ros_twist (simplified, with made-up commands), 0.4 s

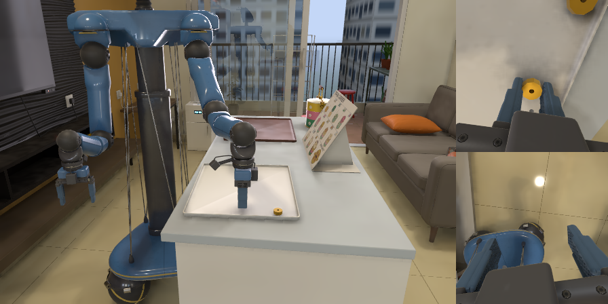R 452 -272 787, 5 0 -100, 0 -100 0, 94. L 698 288 851, 0 0 -100, 98 -22 0, 27. Base. Camera 1636 81 1361, -93 16 -34, 17 98 -1

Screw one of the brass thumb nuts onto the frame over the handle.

right_twist: {linear: {x: 0.000, y: 0.000, z: 0.000}, angular: {x: 0.00, y: 0.00, z: 0.00}}
right_gripper: {position: 0.094}
left_twist: {linear: {x: -0.096, y: 0.086, z: 0.034}, angular: {x: 0.05, y: -0.20, z: 0.41}}
left_gripper: {position: 0.000}
cmd_vel: {linear: {x: 0.000, y: 0.000}, angular: {z: 0.000}}
